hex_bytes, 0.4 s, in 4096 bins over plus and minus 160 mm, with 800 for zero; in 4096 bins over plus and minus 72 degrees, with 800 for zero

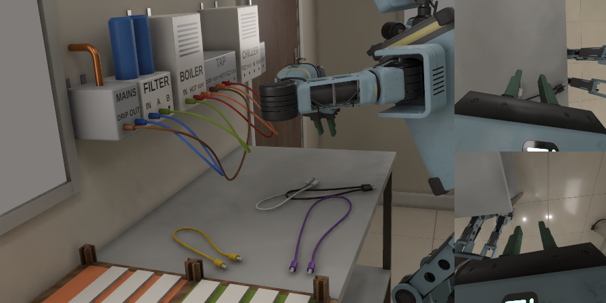R 605 383 2050, -1 100 -1, 28 1 96, 35. L 289 445 1691, 27 90 34, 78 0 -62, 35. Base. Camera 613, -2 28 96, 100 7 0

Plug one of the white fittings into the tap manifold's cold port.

800800800800800800AF93BB7AEA8E7FE801805AFA800800800
